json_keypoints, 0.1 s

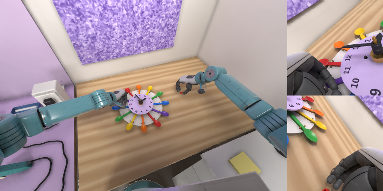R 577 -310 26, 3 2 -100, 81 58 3, 21, tips 14 28 125, 23 64 125, 7 64 125. L 552 26 5, 0 -24 -97, -96 27 -7, 0, tips 18 -38 105, 19 -55 107, 7 -44 74. Base. Head -9 51. Camera 132 -11 579, 62 -10 -77, -15 -99 0
{"right": {"points": [573.8, -312.1, 146.4, 560.4, -321.9, 25.8, 593.5, -298.2, 27.1], "thumb": [14.3, 28.3, 124.7], "index": [23.3, 64.1, 125.3], "middle": [6.7, 64.0, 125.3]}, "left": {"points": [551.9, 54.6, 121.7, 542.2, 28.9, 4.5, 561.4, 23.5, 5.8], "thumb": [18.0, -38.2, 105.4], "index": [18.8, -55.3, 107.2], "middle": [6.6, -43.8, 74.4]}, "base": [0.0, 0.0, 0.000], "head": [-0.155, 0.889]}

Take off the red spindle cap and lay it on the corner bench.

{"right": {"points": [576.2, -312.5, 161.4, 562.5, -322.1, 40.9, 595.1, -298.7, 42.0], "thumb": [14.5, 28.5, 125.0], "index": [23.1, 65.0, 125.1], "middle": [6.7, 63.9, 125.5]}, "left": {"points": [550.0, 54.7, 100.8, 538.6, 30.6, -16.7, 560.0, 24.6, -15.4], "thumb": [16.1, -35.1, 109.3], "index": [16.9, -61.3, 111.2], "middle": [6.4, -44.1, 74.2]}}
